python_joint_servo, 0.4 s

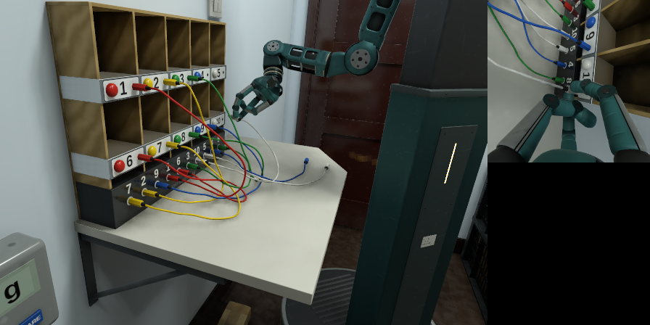R joints -46 6 91 41 -108 4, 234 381 138, -9 74 -67, 82 44 37, 19, tips 0 30 106, 10 6 150, -11 6 150. Torso joints 801. Base. Camera -676 713 353, 87 -34 -35, -35 -94 4
arm.servo_j([-0.806, 0.109, 1.593, 0.713, -1.879, 0.065])
arm.gripper.move(0.019)
arm.move_thumb(0.000, 0.030, 0.106)
arm.move_index(0.010, 0.006, 0.150)
arm.move_middle(-0.011, 0.006, 0.150)
torso.move(0.801)
base.move(0.000, 0.000, 0.000)

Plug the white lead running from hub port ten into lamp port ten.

arm.servo_j([-0.717, 0.202, 1.316, 0.827, -1.841, -0.158])
arm.move_index(-0.010, -0.006, 0.136)
arm.move_middle(0.010, -0.005, 0.136)
